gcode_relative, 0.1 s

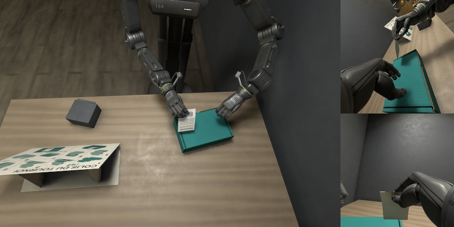R 491 102 199, 48 75 -46, 75 -8 65, 0, tips 12 36 103, 16 43 105, 3 48 103, -10 52 102, -23 52 91. L 435 266 153, 5 -15 -99, -71 69 -14, 30, tips 13 -19 104, 18 -61 105, 3 -62 105, -11 -61 102, -23 -63 92. Base. Camera 804 40 829, -43 -1 -90, -11 99 4

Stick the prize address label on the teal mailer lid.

T1 G91 G1 X1.1 Y1.2 Z-0.3
T2 G91 G1 X2.0 Y0.2 Z-0.4 A0.0 B0.0 C0.0 S27.4
T2 M100 (thumb) -0.1 -3.4 -0.8
T2 M100 (index) 0.0 1.6 -0.7
